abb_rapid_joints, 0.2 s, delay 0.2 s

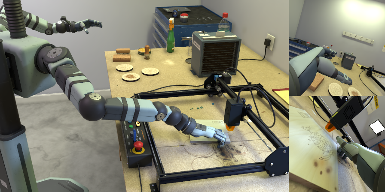R joints 112 119 60 83 19 31 -80, 266 -789 -8, 17 -33 -93, 38 -85 37, 0, tips 54 80 67, 20 68 88, 4 71 93, -11 66 89. L joints 117 45 34 94 -44 -14 -4, 572 91 241, -8 -98 -19, -93 14 -33, 81, tips 13 10 103, 18 -89 104, 3 -89 105, -11 -90 102. Torso joints 691. Camera -631 -1115 696, 72 51 -47, 58 -81 0
T_ROB_R: MoveAbsJ [111.5,118.8,60.3,83.2,19.2,31.0,-80.2], vmax, fine, tool0;
T_ROB_R: g_MoveTo 0.0;
T_ROB_R: Set_thumb [53.9,80.3,67.3];
T_ROB_R: Set_index [19.6,67.8,88.5];
T_ROB_R: Set_middle [3.8,70.6,93.4];
T_ROB_R: Set_ring [-11.2,65.7,89.1];
T_ROB_L: MoveAbsJ [117.2,45.0,34.3,93.7,-43.6,-14.0,-4.4], vmax, fine, tool0;
T_ROB_L: g_MoveTo 80.6;
T_ROB_L: Set_thumb [12.6,10.3,103.3];
T_ROB_L: Set_index [17.8,-89.0,104.3];
T_ROB_L: Set_middle [3.3,-89.5,105.3];
T_ROB_L: Set_ring [-10.6,-90.1,102.1];
Set_torso [690.9];

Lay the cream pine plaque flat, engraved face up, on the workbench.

T_ROB_R: MoveAbsJ [112.9,118.3,60.9,85.1,21.2,33.5,-79.6], vmax, fine, tool0;
T_ROB_R: Set_index [19.6,67.8,87.5];
T_ROB_R: Set_middle [3.8,70.9,93.2];
T_ROB_R: Set_ring [-11.3,66.2,89.2];
T_ROB_L: MoveAbsJ [117.3,45.0,34.2,93.7,-43.6,-14.0,-4.5], vmax, fine, tool0;
